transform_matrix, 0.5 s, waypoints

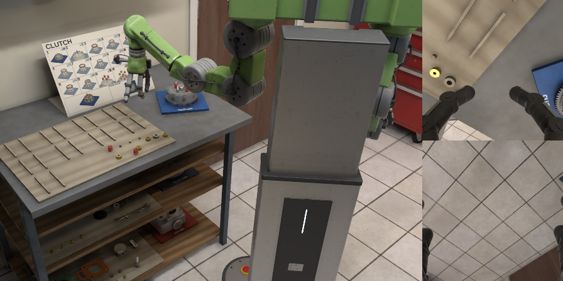R 349 -296 85, 0 0 -100, 0 100 0, 126, tips 18 -74 147, 18 74 147, -18 74 147, -18 -74 147. L 350 583 147, 1 0 -100, 99 -12 1, 126, tips 18 102 130, 18 -104 128, -18 -26 146, -18 26 147. Base. Camera -1206 246 976, 83 3 -55, 6 -100 3
right matrix: -1.000 0.000 -0.002 0.349 0.000 1.000 0.000 -0.296 0.002 0.000 -1.000 0.085; gripper: 0.126; thumb: 0.018 -0.074 0.147; index: 0.018 0.074 0.147; middle: -0.018 0.074 0.147; ring: -0.018 -0.074 0.147
left matrix: 0.123 0.992 0.010 0.350 0.992 -0.123 0.001 0.583 0.002 0.010 -1.000 0.147; gripper: 0.126; thumb: 0.018 0.102 0.130; index: 0.018 -0.104 0.128; middle: -0.018 -0.026 0.146; ring: -0.018 0.026 0.147
base: 0.000 0.000 0.000

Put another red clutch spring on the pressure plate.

right matrix: -1.000 0.000 -0.002 0.349 0.000 1.000 0.001 -0.296 0.002 0.001 -1.000 0.085
left matrix: -0.171 0.985 -0.002 0.173 0.985 0.171 -0.004 0.658 -0.004 -0.003 -1.000 0.116; thumb: 0.018 0.102 0.129; index: 0.018 -0.105 0.126
